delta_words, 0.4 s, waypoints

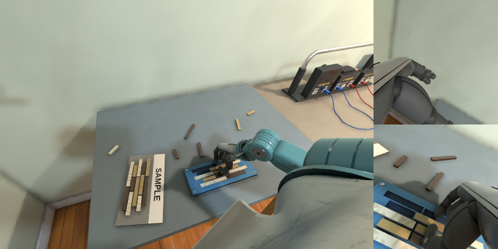R 117 559 342, -28 93 -24, -25 18 95, 8, tips 17 31 106, 18 63 108, 6 45 63. L -341 -25 169, 49 50 71, 86 -11 -51, 96, tips 15 12 123, 21 -106 124, 4 -106 125. Base. Head -41 44. Camera 1429, 0 70 71, 100 0 0

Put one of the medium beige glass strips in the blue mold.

R left 11 up 16 away 5 ccw 6 tipleft 1 open 4t500498500i499504500m500499509 L away 1 B500500500 E500500
